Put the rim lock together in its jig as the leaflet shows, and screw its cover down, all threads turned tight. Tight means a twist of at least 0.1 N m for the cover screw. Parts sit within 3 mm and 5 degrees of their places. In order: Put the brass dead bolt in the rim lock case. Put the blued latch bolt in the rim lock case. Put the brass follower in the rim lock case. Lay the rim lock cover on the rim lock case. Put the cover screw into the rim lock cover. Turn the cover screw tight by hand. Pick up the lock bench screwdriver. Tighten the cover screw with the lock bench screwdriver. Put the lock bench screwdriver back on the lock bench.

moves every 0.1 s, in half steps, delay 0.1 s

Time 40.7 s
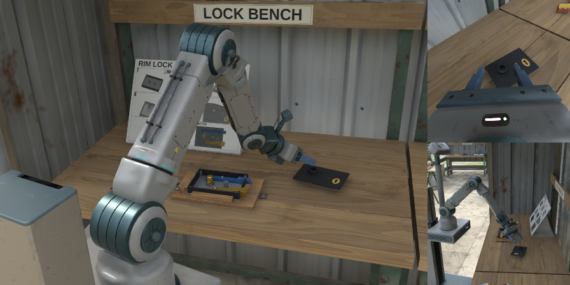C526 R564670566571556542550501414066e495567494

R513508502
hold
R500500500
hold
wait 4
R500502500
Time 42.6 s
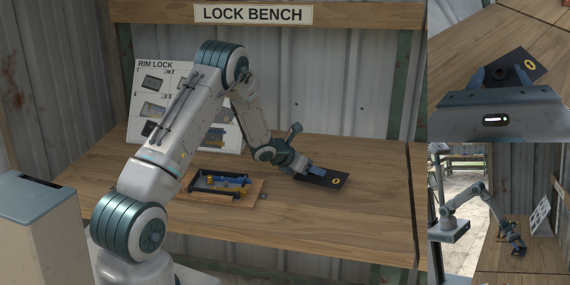C526 R570681568572556541549500413066e501577499

hold
R497500499500500500460
R497500499500500500460
R500500500500500500460
R500500500500500500467
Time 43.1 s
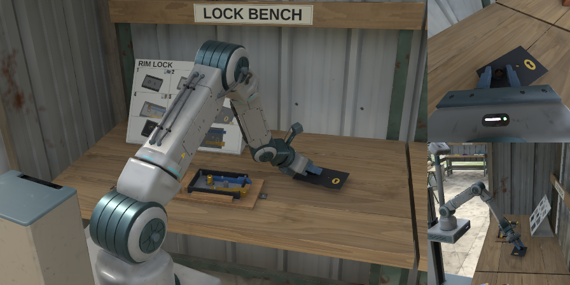C526 R569681568572556541549500413033e501577499

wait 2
R500496500
R500490500
R495472498
R485456497
R461448496501498497500
R434450493501494497500
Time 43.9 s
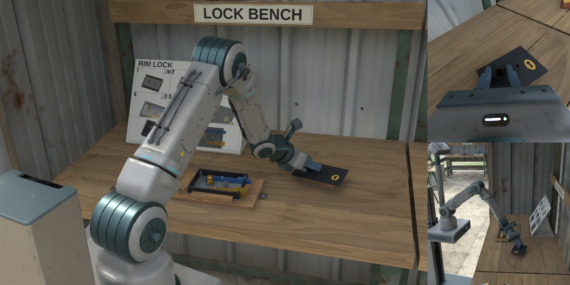C526 R568677568572556541549500413034e498573498

R408462491500492500500
R393476488500492500500
R389490488499492498500
R386498487499490498500
R384500488500490500500
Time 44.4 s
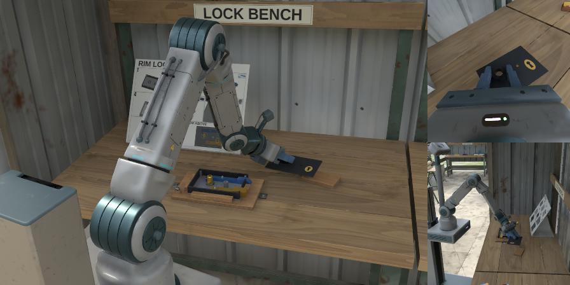C526 R545669566570555546555500416034e487562493

R383500487500492500500
R384498488500492500500
R384500488500490500500
R386502487500490500500
R390506487499492498500
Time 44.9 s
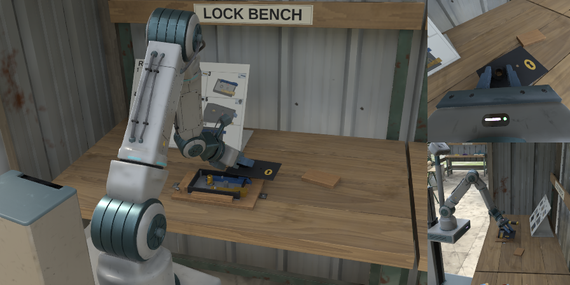C526 R512669562565556552562501422034e474557493

R406510490499492498500
R423512492500494500500
R451512495500496500500
R476510497
R493506499
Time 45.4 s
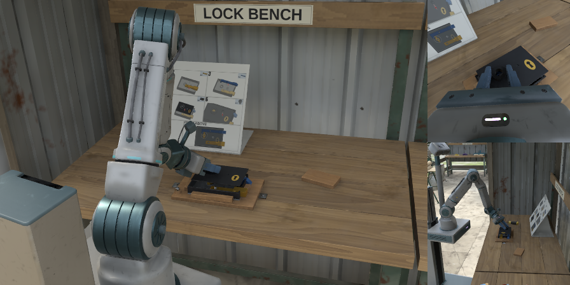C526 R492672560562556555566500425034e467558496

R499502498
R500500500
hold
R500498500
hold
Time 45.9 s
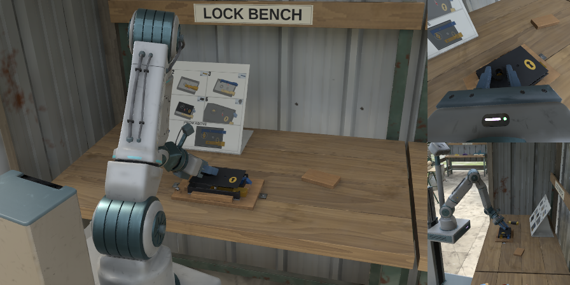C526 R492673560562556555566500425034e467558497

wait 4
R502498499499500498500
R502498499496500497500
R502500499495500496500
R500502500494500497500
R500506500494500497500
